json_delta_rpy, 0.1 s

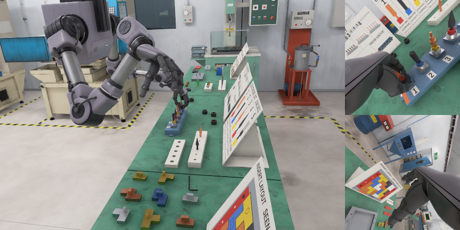R 483 -505 443, 2 -57 -82, 96 -23 19, 96, tips 15 -12 123, 26 105 124, 5 106 125, -16 106 122, -40 102 103. L 370 393 64, -1 2 -100, -98 20 1, 26, tips 16 -28 124, 22 -69 125, 5 -68 125, -11 -40 63, -27 -37 57. Base. Camera 670 -1210 666, -20 90 -38, 98 19 -6

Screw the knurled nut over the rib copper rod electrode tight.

{"left": {"position": {"x": -0.7, "y": 0.6, "z": -0.2}, "rotation": {"roll": 0.1, "pitch": -0.1, "yaw": -11.7}, "grip": 0.11, "middle": {"middle_x": 0.0, "middle_y": 1.1, "middle_z": -0.7}, "little": {"little_x": -0.1, "little_y": 0.0, "little_z": -1.6}}}
